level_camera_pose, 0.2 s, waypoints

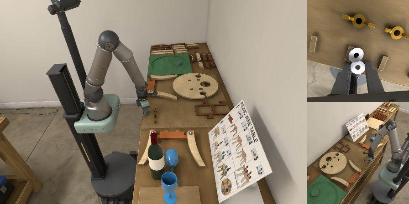R -129 908 1038, 0 100 0, 34 0 -94, 23. Base. Camera 929, -5 62 78, 100 8 0
R468727510500600500534500406023 B500500500

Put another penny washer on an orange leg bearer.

R468725510500600500534500406019
